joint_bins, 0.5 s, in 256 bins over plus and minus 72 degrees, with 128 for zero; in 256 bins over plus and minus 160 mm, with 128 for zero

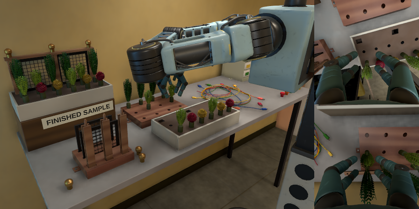R joints 84 9 -94 58 88 -83 -31, 563 -38 154, -1 0 -100, 17 98 0, 39, tips 19 -28 131, 19 27 131, -19 27 131, -19 -27 131. L joints 72 53 -77 123 -100 95 -47, 393 171 193, 0 0 -100, -42 -91 0, 39, tips 19 28 131, 19 -27 131, -19 -27 131, -19 27 131. Torso joints 758. Base. Camera -190 871 552, 63 -66 -41, -73 -69 0

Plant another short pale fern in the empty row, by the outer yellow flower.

125 125 124 123 129 134 126 90 128 128 128 128 128 128 128 128 128 128 128 128 128 128 128 128 128 128 128 89 128 128 128 128 128 128 128 128 128 128 128 128 128 128 128 128
